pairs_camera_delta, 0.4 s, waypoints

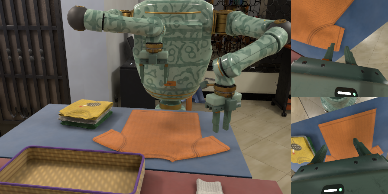R 35 -69 1039, 0 95 32, 99 5 -14, 84. L 257 104 853, 1 95 33, 92 -14 38, 32. Base. Camera 437, 0 -95 -32

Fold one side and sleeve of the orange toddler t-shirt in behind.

R: position x=+71 y=+30 z=+19 rotation rx=+0.2 ry=+0.1 rz=-0.2 grip=-23 | L: position x=-1 y=+8 z=+2 rotation rx=-0.1 ry=+0.0 rz=+0.0 | base forward=+0 left=+0 turn_left=+0.0
